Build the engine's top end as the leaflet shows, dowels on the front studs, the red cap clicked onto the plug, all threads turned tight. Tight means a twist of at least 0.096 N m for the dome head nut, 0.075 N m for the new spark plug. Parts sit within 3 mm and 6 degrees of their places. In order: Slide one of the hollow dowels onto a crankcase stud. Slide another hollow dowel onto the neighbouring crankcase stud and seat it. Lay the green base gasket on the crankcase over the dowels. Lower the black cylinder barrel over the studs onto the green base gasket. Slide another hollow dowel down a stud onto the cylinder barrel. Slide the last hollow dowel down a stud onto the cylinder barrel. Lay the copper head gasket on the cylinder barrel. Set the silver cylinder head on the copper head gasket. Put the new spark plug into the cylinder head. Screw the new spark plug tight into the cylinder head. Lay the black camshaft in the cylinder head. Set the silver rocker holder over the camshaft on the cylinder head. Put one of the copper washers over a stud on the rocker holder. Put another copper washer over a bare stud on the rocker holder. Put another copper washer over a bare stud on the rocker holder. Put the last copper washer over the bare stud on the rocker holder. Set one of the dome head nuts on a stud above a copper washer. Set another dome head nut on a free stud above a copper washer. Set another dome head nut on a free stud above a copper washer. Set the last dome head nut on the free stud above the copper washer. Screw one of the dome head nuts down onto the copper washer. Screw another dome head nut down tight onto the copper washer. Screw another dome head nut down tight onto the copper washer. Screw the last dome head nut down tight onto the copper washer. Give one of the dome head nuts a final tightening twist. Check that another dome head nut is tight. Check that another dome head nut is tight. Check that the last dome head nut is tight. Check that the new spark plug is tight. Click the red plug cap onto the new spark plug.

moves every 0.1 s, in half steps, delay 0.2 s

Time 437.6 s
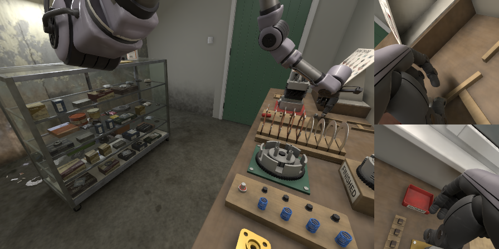C527 R527515255500600500571500430024t515527624i522566626m505566625r489541566l473538560e458500325 L676578433502600501431503428013t515473608i523434610m505456572r489459565l473462558e587493433

hold
hold
hold
L499498498501502502500
L496496498501506504500
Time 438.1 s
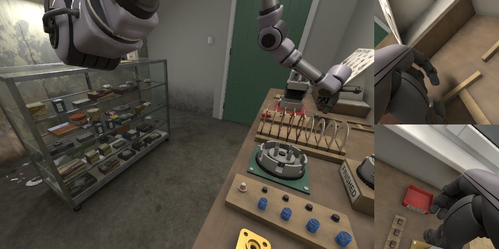C527 R527515254500600500571500430024t515527624i522566626m505566625r489541566l473538560e458500325 L676578433502600501431502428014t516474608i523433609m505457575r489460566l473463560e587493433

L490494498502512509500
L486490498503518513500
L482486494503526520500
L477484493504532525500
L471480490504538527500
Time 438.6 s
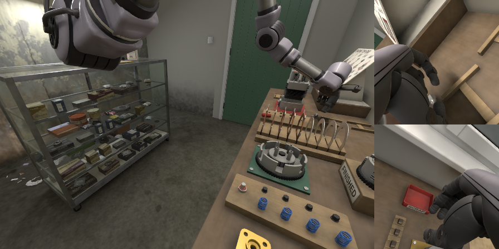C527 R527515254500600500571500430024t515527624i522566626m505566625r489541566l473538560e458500325 L673576432494600503423498436014t516474608i523433609m505457575r489460566l473463560e585493436

L466478489505544532500
L464476490506550533500
L464476488506552533500
L464476488502552532500
L466478489500554528500
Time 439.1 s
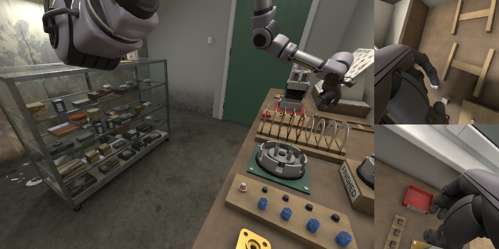C527 R527515254500600500571500430024t515527624i522566626m505566625r489541566l473538560e458500325 L664570430471594516407476470014t516474608i523433609m505457575r489460566l473463560e583492444

L465478492497556525500
L467480491494556525500
L466480489494556525500
L467480488496556524500
L466478489496558524500
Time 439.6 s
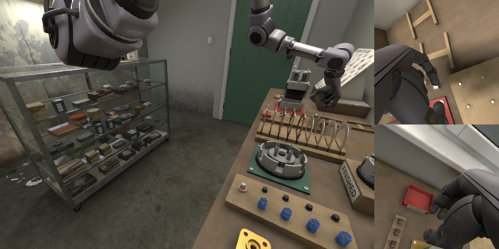C527 R527515255500600500571500430024t515527624i522566626m505566625r489541566l473538560e458500325 L653563428461585535416452524014t516474608i523433609m505457575r489460566l473463560e582488455

L467478491492556522500
L468480492489556519500
L467480493488558517500
L467482493485558517500
L468482495484558515500
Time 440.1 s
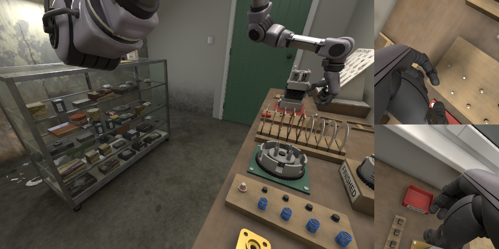C527 R527515255500600500571500430024t515527624i522566626m505566625r489541566l473538560e458500325 L644558426469582549450443565014t516474608i523433609m505457575r489460566l473463560e583484462

L469480494486556514500
L469480494486556514500
L469480494484558515500
L468480495483558514500
L469482497480556513500
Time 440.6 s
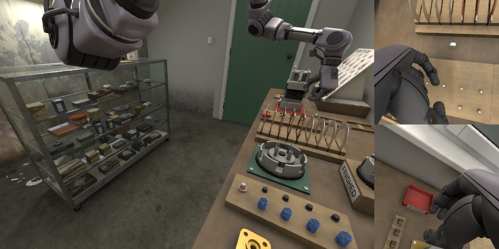C527 R527515254500600500571500430024t515527624i522566626m505566625r489541566l473538560e458500325 L636552424486586550502450587014t516474608i523433609m505457575r489460566l473463560e585478469

L470482498479554512500
L472480497476554512500
L472480497473554511500
L473482498473552511500
L474482500473552511500
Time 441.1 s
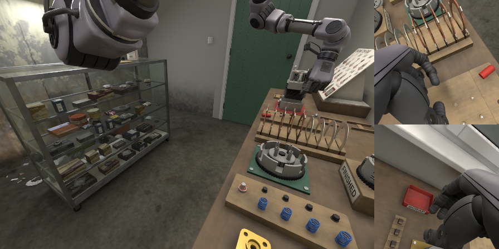C527 R527515254500600500571500430024t515527624i522566626m505566625r489541566l473538560e458500325 L629548422498593536547469582014t516474608i523433609m505457575r489460566l473463560e588471475

L474484500473552511500
L476484499473550511500
L478486498478544510500
L482488499481538508500
L486490498484530505500
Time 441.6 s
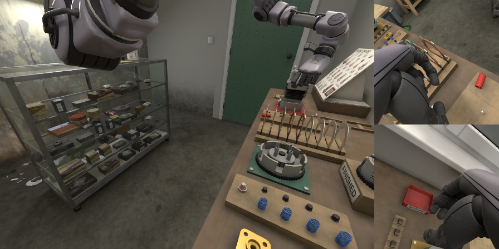C527 R527515254500600500571500430024t515527624i522566626m505566625r489541566l473538560e458500325 L622543421501599512583493555014t516474608i523433609m505457575r489460566l473463560e592463479

L490492500488524504500
L492494499493516503500
L494498499495508504500
L498498501498504501500
L500500500
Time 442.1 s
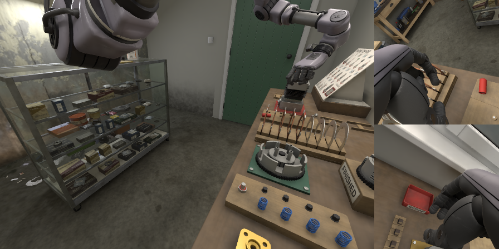C527 R527515254500600500571500430024t515527624i522566626m505566625r489541566l473538560e458500325 L618541420498600500594502534014t516474608i523433609m505457575r489460566l473463560e593461479

hold
hold
B500501500
B498504496
B494511490
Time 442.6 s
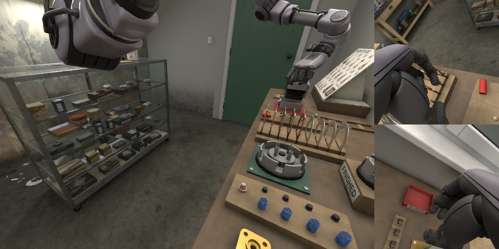C527 R527515254500600500571500430024t515527624i522566626m505566625r489541566l473538560e458500325 L618541420498600500594502534014t516474608i523433609m505457575r489460566l473463560e593462479

B489519483
B485527476
B481534468
B478541462
B476546458
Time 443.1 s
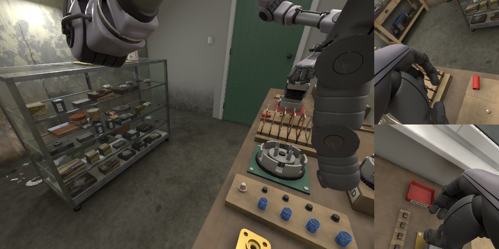C527 R522515263500600500567500426024t515527624i522566626m505566625r489541566l473538560e458500335 L623541423498600500596502528014t516474608i523433609m505457575r489460566l473463560e600462483

B473552454
B471556449
B469560446
B469562444
B469561445
